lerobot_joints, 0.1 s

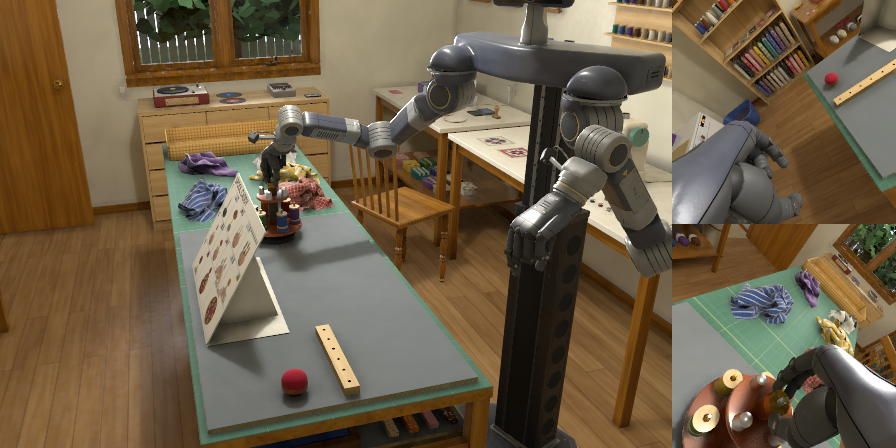R joints 78 56 -62 78 12 -97 76, 399 -624 194, 1 -1 -100, -13 -99 1, 22, tips 13 28 124, 24 65 126, 6 64 125, -10 41 57, -21 40 52. L joints 70 52 -42 108 60 -102 -8, 442 358 315, 0 0 -100, -97 26 0, 19, tips 15 -23 124, 15 -70 125, 7 -43 74, -10 -40 66, -21 -39 59. Torso joints 726. Base. Camera 1309 999 841, -53 -75 -39, -81 58 -2
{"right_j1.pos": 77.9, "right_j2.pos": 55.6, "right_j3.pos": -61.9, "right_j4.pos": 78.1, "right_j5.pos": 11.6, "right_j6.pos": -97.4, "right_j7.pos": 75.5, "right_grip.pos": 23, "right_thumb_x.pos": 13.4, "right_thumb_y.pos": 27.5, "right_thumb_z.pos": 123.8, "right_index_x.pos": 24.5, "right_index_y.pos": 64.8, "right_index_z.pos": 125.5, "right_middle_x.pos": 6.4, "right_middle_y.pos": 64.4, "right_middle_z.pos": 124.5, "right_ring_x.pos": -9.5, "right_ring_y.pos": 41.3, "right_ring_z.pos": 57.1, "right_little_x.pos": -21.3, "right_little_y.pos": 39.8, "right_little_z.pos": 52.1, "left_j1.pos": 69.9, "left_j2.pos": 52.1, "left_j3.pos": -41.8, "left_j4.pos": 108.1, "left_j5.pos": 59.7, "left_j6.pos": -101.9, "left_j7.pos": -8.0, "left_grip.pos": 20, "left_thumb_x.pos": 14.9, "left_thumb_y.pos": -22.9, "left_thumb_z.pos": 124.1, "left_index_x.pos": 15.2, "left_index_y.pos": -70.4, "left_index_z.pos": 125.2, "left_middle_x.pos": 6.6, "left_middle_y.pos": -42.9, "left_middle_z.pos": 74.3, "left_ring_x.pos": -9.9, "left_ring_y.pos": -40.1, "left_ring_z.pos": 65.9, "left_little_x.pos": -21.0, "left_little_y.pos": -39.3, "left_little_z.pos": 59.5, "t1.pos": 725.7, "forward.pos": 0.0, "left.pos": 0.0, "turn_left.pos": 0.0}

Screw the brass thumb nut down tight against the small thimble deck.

{"right_j1.pos": 76.7, "right_j2.pos": 56.2, "right_j3.pos": -61.2, "right_j4.pos": 76.7, "right_j5.pos": 11.3, "right_j6.pos": -99.3, "right_j7.pos": 77.1, "right_grip.pos": 7, "right_thumb_x.pos": 17.7, "right_thumb_y.pos": 43.9, "right_thumb_z.pos": 118.9, "right_index_x.pos": 22.9, "right_index_y.pos": 56.4, "right_index_z.pos": 123.3, "right_middle_x.pos": 6.1, "right_middle_y.pos": 58.5, "right_middle_z.pos": 122.4, "right_ring_x.pos": -10.5, "right_ring_y.pos": 42.3, "right_ring_z.pos": 56.1, "right_little_x.pos": -20.9, "right_little_y.pos": 40.0, "right_little_z.pos": 51.6, "left_j1.pos": 70.0, "left_j2.pos": 52.1, "left_j3.pos": -41.8, "left_j4.pos": 108.2, "left_j5.pos": 59.7, "left_j6.pos": -102.0, "left_j7.pos": -8.0, "left_grip.pos": 20, "left_thumb_x.pos": 15.1, "left_thumb_y.pos": -22.9, "left_thumb_z.pos": 123.8, "left_index_x.pos": 15.1, "left_index_y.pos": -70.8, "left_index_z.pos": 125.1, "left_middle_x.pos": 6.5, "left_middle_y.pos": -43.1, "left_middle_z.pos": 74.6, "left_ring_x.pos": -10.0, "left_ring_y.pos": -40.0, "left_ring_z.pos": 65.9, "left_little_x.pos": -21.3, "left_little_y.pos": -39.3, "left_little_z.pos": 59.3, "t1.pos": 725.8, "forward.pos": -0.1, "left.pos": 0.0, "turn_left.pos": 0.0}
